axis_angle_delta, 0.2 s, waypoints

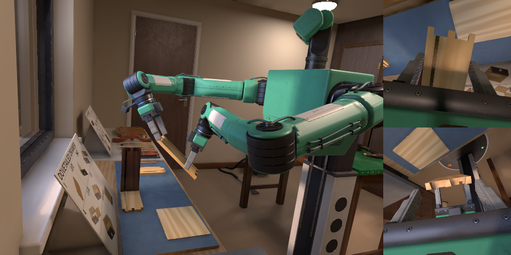R 605 -126 298, -46 21 -87, -42 -91 0, 92. L 499 -81 200, 31 -15 -94, 43 90 0, 75. Base. Camera 805 760 506, -33 -92 -19, -94 32 9

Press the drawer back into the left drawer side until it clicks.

right position: -1.4 0.3 -2.5; rotation: -0.76 -0.64 -0.11 0.4
left position: 0.0 0.0 0.0; rotation: -0.44 -0.84 0.31 0.1; gripper: 6.5
base: 0.0 0.0 0.0
